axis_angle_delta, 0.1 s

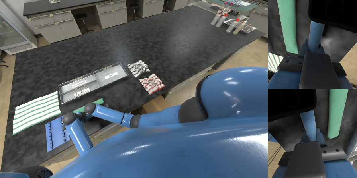R 424 173 816, 24 4 -97, 96 15 24, 27. L 404 300 816, 24 4 -97, -96 -14 -24, 29. Base. Head -21 59. Camera 94 -24 1590, 48 -19 -86, -36 -93 0

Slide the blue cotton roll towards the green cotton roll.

right position: 0.8 0.1 -0.8; rotation: 0.09 -1.00 0.00 2.2; gripper: 2.2
left position: 0.8 0.1 -0.7; rotation: 0.08 -1.00 0.00 2.2; gripper: 2.4
base: 0.0 0.0 0.0
